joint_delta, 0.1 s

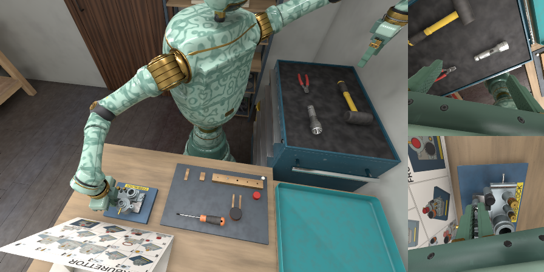R joints -44 40 56 104 97 -115 141, 134 -617 108, 0 -1 -100, -76 65 0, 8. L joints 138 54 -114 87 161 -130 77, 458 361 476, 0 0 -100, 0 -100 0, 110. Torso joints 394. Base. Camera 554 -514 867, -45 39 -80, 66 75 0

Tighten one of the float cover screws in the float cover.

R500500499500500500500515 B500500500
